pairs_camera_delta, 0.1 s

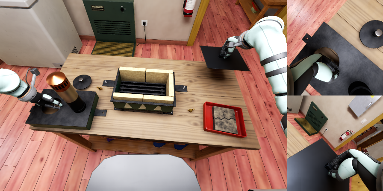R 373 -187 617, 0 52 85, 9 -85 52, 6, tips 12 29 104, 20 47 106, 6 48 105. L -369 45 602, 83 36 43, 55 -40 -73, 0, tips 14 -42 100, 21 -51 107, 7 -50 108. Base. Camera 598, 0 -52 -85

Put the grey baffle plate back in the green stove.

R: position x=-37 y=+3 z=-32 rotation rx=-0.2 ry=-0.2 rz=+0.0 grip=-6 thumb thumb_x=+3 thumb_y=+19 thumb_z=-8 index index_x=-3 index_y=-12 index_z=-5 middle middle_x=-2 middle_y=-9 middle_z=-5 | L: position x=-1 y=+0 z=-2 rotation rx=+0.1 ry=+0.0 rz=+0.0 grip=+1 thumb thumb_x=+1 thumb_y=-5 thumb_z=-2 index index_x=-2 index_y=+10 index_z=-3 middle middle_x=-1 middle_y=+9 middle_z=-4
